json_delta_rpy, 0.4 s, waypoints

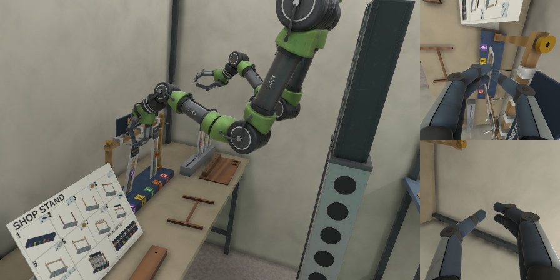R 602 -406 489, 94 15 -31, 25 33 91, 13, tips 0 -16 146, 12 15 147, -12 15 147. L 621 106 327, 19 3 -98, 98 6 20, 0, tips 0 9 145, 12 -5 146, -12 -7 146. Base. Camera 0 1076 794, 30 -88 -36, -93 -36 10

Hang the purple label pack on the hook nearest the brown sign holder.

{"right": {"position": {"x": -0.1, "y": 0.8, "z": -0.8}, "rotation": {"roll": -0.4, "pitch": 0.1, "yaw": 0.2}, "thumb": {"thumb_x": 0.0, "thumb_y": -0.2, "thumb_z": 0.1}, "index": {"index_x": 0.0, "index_y": 0.6, "index_z": -0.2}, "middle": {"middle_x": 0.0, "middle_y": 0.2, "middle_z": -1.0}}, "left": {"position": {"x": 12.6, "y": 0.6, "z": -2.0}, "rotation": {"roll": -0.1, "pitch": -0.3, "yaw": -0.2}, "thumb": {"thumb_x": 0.0, "thumb_y": -7.4, "thumb_z": -2.6}, "index": {"index_x": 0.0, "index_y": 6.8, "index_z": -2.9}, "middle": {"middle_x": 0.0, "middle_y": 6.0, "middle_z": -2.4}}, "base": {"forward": 0.3, "left": -0.6, "turn_left": 0.0}}
